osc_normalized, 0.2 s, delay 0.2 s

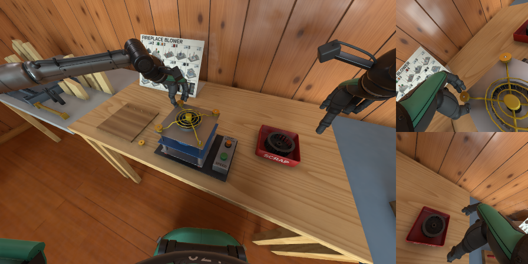R 438 -322 228, 0 0 -100, 82 -57 0, 96, tips 15 -12 123, 23 106 124, 6 106 126, -10 40 66, -22 39 60. L 574 111 165, 2 0 -100, -87 50 -2, 34, tips 16 -22 124, 23 -71 125, 6 -71 126, -10 -40 66, -21 -39 59. Base. Head 4 41. Camera 143 6 480, 65 5 -75, 7 -100 -1

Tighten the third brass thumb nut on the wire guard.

[0.000, 0.000, 0.000, 0.000, 0.000, 0.000, -1.00, 0.000, 0.000, 0.000, 0.000, 0.000, 0.000, 0.000, 0.000, 0.000, 0.000, 0.000, 0.000, 0.000, 0.000, 0.000, -0.005, -0.001, 0.000, 0.000, 0.000, 0.000, 0.54, 0.001, -0.009, 0.000, 0.000, 0.011, 0.000, 0.000, 0.018, -0.006, 0.000, 0.000, 0.000, 0.000, 0.000, 0.000, 0.000, 0.000, 0.000, 0.000, 0.000]
